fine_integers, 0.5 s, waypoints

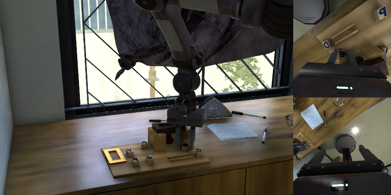R 441 53 388, 0 0 -100, 0 -100 0, 110. L 350 458 34, 0 0 -100, 8 100 0, 31. Base. Camera -669 329 491, 93 23 -28, 24 -97 -1
44076,5256,38835,31404,49,-21,11000,35048,45848,3351,1247,31390,-55,3052,0,0,0

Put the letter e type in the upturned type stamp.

44110,5273,38802,31415,48,-9,11000,35056,45853,3353,1239,31382,-40,0,-48,-8,7
